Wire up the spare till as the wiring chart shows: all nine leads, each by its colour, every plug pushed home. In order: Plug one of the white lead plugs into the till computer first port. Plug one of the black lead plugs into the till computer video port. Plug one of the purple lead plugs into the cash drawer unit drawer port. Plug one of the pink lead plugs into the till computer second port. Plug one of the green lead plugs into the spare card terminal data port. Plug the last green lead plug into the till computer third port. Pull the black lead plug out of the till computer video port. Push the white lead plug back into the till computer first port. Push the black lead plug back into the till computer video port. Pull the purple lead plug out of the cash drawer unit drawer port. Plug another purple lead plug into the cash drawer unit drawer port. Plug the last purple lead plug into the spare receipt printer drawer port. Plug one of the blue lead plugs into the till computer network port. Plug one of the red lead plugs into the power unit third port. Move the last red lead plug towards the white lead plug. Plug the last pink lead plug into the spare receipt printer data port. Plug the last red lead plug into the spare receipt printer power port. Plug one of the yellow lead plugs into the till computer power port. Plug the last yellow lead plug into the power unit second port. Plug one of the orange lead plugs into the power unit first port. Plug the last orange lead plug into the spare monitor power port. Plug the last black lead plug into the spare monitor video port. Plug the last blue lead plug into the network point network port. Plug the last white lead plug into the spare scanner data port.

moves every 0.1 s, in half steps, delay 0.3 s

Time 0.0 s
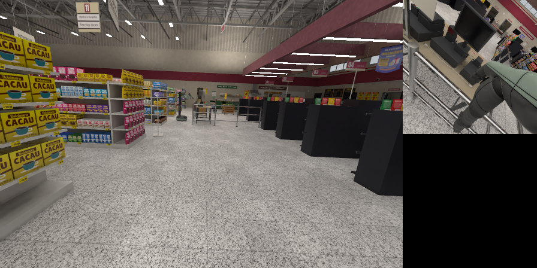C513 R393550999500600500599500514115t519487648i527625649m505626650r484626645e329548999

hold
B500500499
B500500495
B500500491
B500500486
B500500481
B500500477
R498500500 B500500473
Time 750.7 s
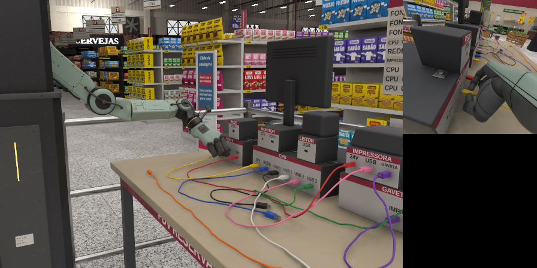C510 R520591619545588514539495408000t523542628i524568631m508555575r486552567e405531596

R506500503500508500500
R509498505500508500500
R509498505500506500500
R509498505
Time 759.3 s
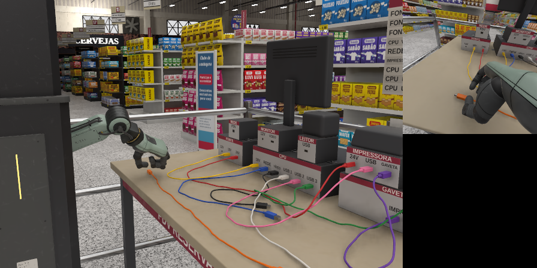C510 R452590578485588545594499534009t522537629i524576630m508552590r487548580e351561524

R499522504
R499518501
hold
R500508500t500499501
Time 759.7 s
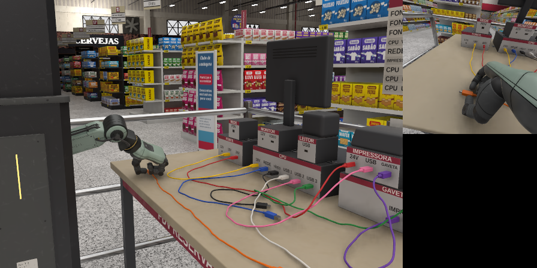C510 R450597581487588545595499530009t522537629i524576630m508552590r487548580e347561523

hold
hold
Rt499500501i500499500
Rt499504501i500495500
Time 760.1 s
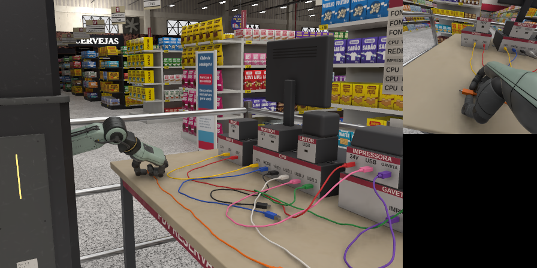C510 R450598580487588545595499530008t523537628i524576630m508552590r487548580e347561523

hold
Ri500495500
Ri501496501
Ri501496501
Rt499498501i500501500
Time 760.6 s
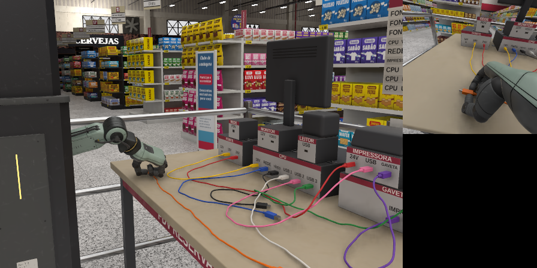C510 R450598580487588545595499530003t524540628i524572630m508552590r487548580e347561523

R499508501t500505497i501494496m500500498r500500499
Rt500513493i502487492m500499496r500500496
Rt501519490i503481489
Rm500500496r500500496
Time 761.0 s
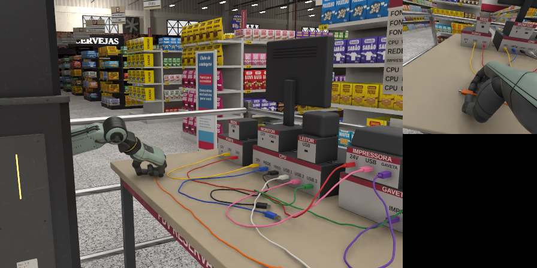C510 R450598581487588545596499530002t524540628i525570631m508552590r487548580e347561523

Rt502520490i504481489m500500496r500500497
Rm500500496r500500497
Rm500500496r500501497
R500502500t502520490m500500496r500501497
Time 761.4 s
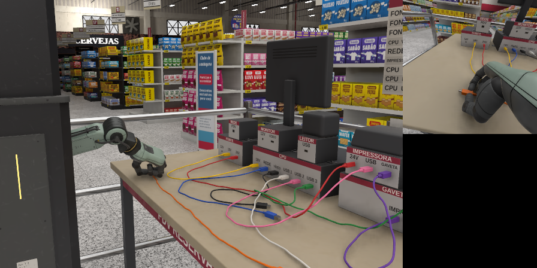C510 R450598581487588545596499530000t524542627i526568630m508552585r487548575e347561523

R503482500500502500500
R508458500500506500500m500500497r500501497
R520434499501518501500t502516492i504484490m500501497r500501497
R532424497501530501500t501512495i502487493m500501497r500501497
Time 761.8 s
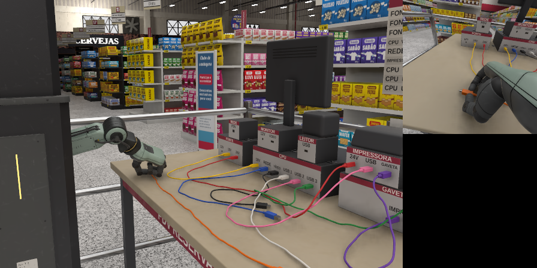C510 R450597581487588545596499529000t523542628i524568631m508552580r487549571e347561523

R548428498500536500500t502514493i503486491m500501498r500501498
R559436500500538500500t502516492i504484490m500502499r500502499
R569444501500536500500t502518490i504482488
R574452499500536500500t503520489i505480487m500501500
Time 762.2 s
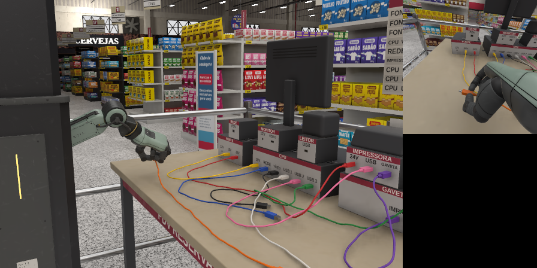C510 R456583580495588548599499513000t523542628i524568631m508553576r486550568e350561523

R578460498500536500500
R579466499500536500500
R584470500500536500500
R578476500499534499500
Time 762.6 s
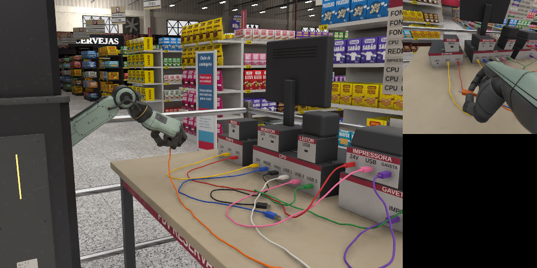C510 R473571580508588548599499484000t523542628i524568631m508555575r486552567e363562527

R548486500499522499500
hold
Rt503518490i504482488
R497498500500500497500t502514493i503486491m500500499r500500499
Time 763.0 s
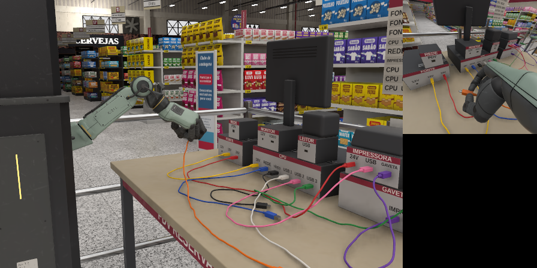C510 R491565580520587544591499459000t523542628i524568631m508554575r486552567e379559534

R500500500t501510496i502489494m500500498
Rt501508496i502491494m500500499
hold
Rm500500501r500500501
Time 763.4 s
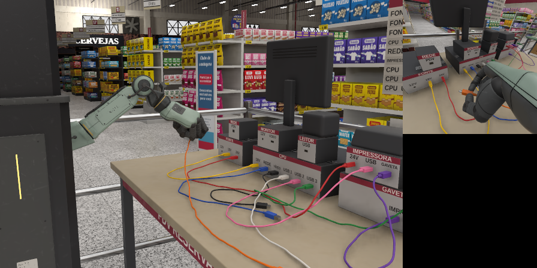C510 R491565580521587544591499458000t523542628i524568631m508554575r486552567e381559535

hold
R499500499
hold
hold
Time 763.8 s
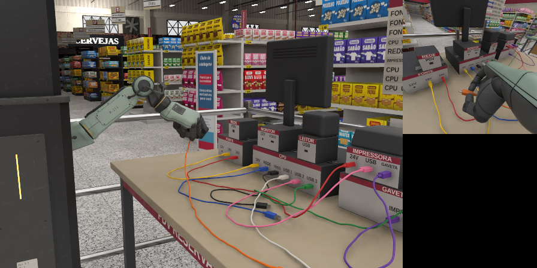C510 R491565580522587544591499458000t523542628i525568631m508554575r486552567e380559535

hold
B506500500
B517500500
B529500500
B538500500
B546500500
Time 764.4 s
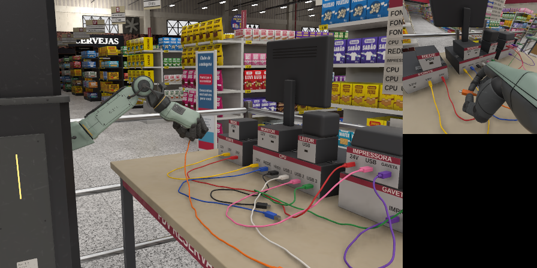C510 R491565580522587544591499458000t523542628i525568631m508555575r486552567e380559535

R499500501 B552500500
B555500500
B554500500
B552500500
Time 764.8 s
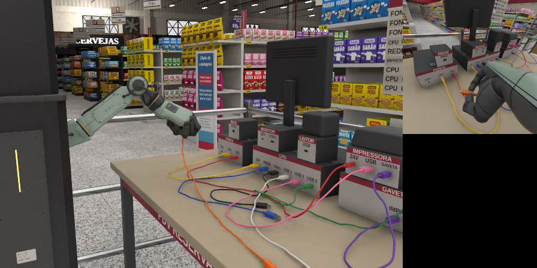C510 R483565595522587544591499458000t523542628i525568631m508555575r486552567e372559550

B547500500
B539500500
B529500500
Rt502508497i502491495m500500501 B518500500
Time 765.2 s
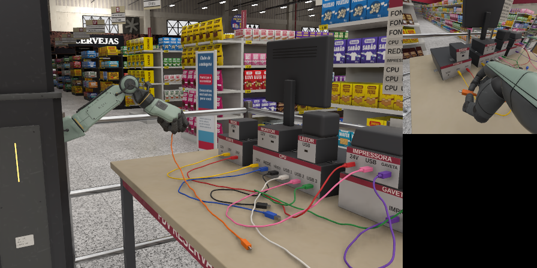C510 R472565617522587543591498458000t523542628i525568631m508555575r486552567e361559571

hold
hold
hold
hold
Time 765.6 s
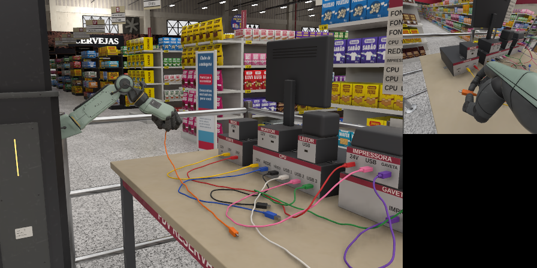C510 R466565629522588543591498458000t523542628i525568631m508554575r486552567e355559583

hold
R524516495500516500500
R552532485500532500500
R563538484500536500500t502509496i501490494
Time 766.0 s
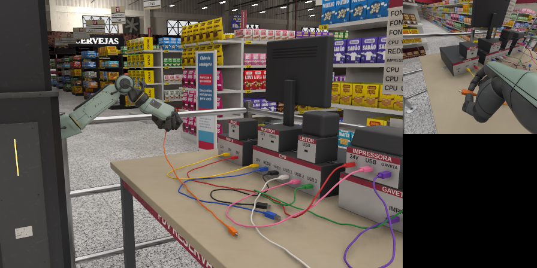C510 R466565629522587544591499458000t524542628i525568631m508555576r486552567e355559583

R562540488500538500500t502512495i502488493
R559540494499538499500t502514494i502486492
R561538498500536497500t502516492i503484490
R561538501501538499500t503518491i503482489
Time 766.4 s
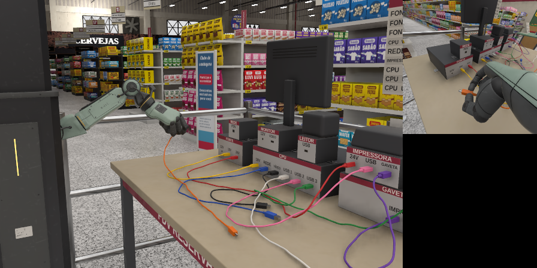C510 R475571626529587539581499442000t524542628i525568631m508555576r486552567e360558586

R561540504500538500500t503520489i505481487
R557538509499534499500i504481487
R550534513499532499500
R548530516499524499500
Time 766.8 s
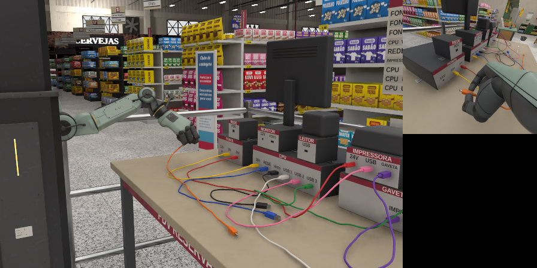C510 R489580625539587530561500421000t524542628i524568631m508555576r486552567e371553593

R546528518500512500500
R536522514500506500500
R516510506
hold
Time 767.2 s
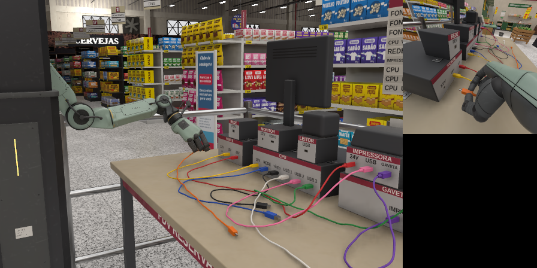C510 R502588628545587519542499409000t525542628i525568631m508555576r486552567e384544601

Rt502518490i503482488
Rt501514493i502486491m500500499r500500499
Rt500509496i501489494m500500498
Rt500508496i501491495m500500499
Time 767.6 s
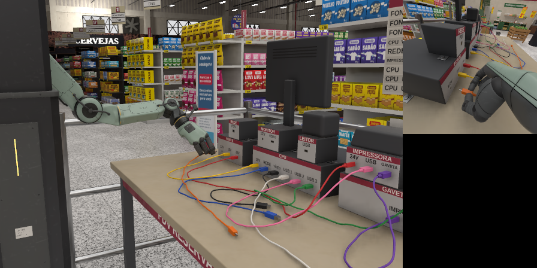C510 R506591629546587518539499408000t525542628i525568631m508555576r486552567e389540604

R503500500t501508496
Rm500500501r500500501
hold
hold
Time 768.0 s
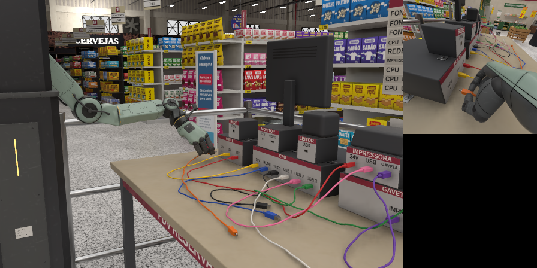C510 R506591629546587518539499408000t524542628i524568631m508555574r486552566e389540604

R510498504496496502500
R519498506493492505500
R520498508493492505500
R515500508494494503500
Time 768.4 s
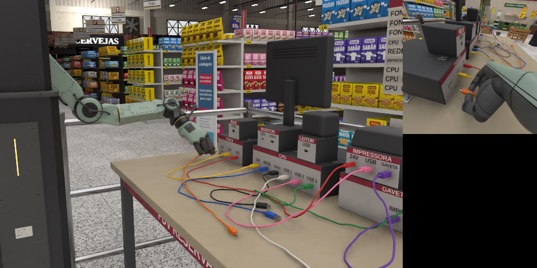C510 R507591629546587518539499408000t525542628i524568631m508555575r486552567e390540604

R512498505
R507500504
R507498504
R507498504
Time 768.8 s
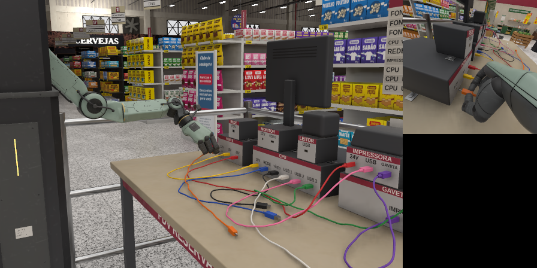C510 R511591631542589516545495411000t525542628i524568631m508555575r486552567e394536607

R507500504
R507500504
Rt500511495i502489494
Rt501513494i503487492
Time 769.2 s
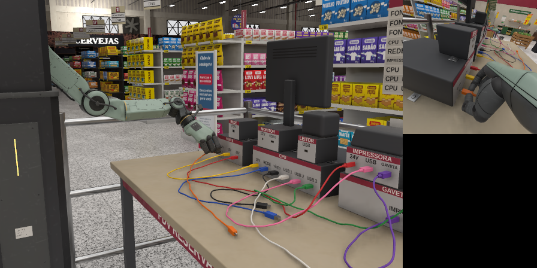C510 R512591632542589516545495411000t525542628i524568631m508555575r486552567e396533608

Rt501515493i503485491
Rt502517491i503483489
Rt502518490i502481487
Rt502519489i502480486
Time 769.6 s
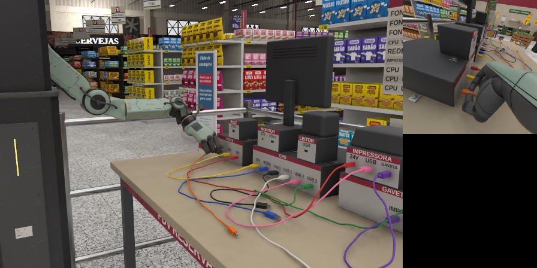C510 R513591632542589516545495411000t524542628i525568631m508555575r486552567e397533608

R502498504500502500500
R504500504501508499500i504480487
R506500505500512497500
R507500507500514497500
